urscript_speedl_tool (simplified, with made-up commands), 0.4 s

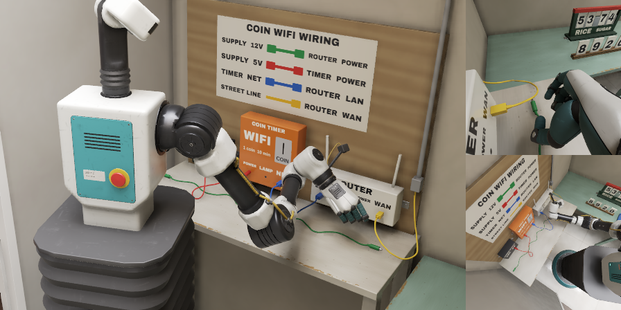R 394 877 1520, 54 82 18, 35 -2 -94, 18, tips 17 24 107, 17 71 108, 7 43 74, -10 40 66, -21 39 60. Base. Camera 969, 1 41 91, 100 -2 0

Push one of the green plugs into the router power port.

speedl(in_tool([-0.022, 0.072, 0.169, -0.39, 0.01, 0.65]), a=5)
rq_move(206)
set_thumb([0.000, 0.000, 0.000])
set_index([0.000, 0.000, 0.000])
set_middle([0.000, 0.000, 0.000])
set_ring([0.000, 0.000, 0.000])
set_little([0.000, 0.000, 0.000])
set_base([0.000, 0.000, 0.000])
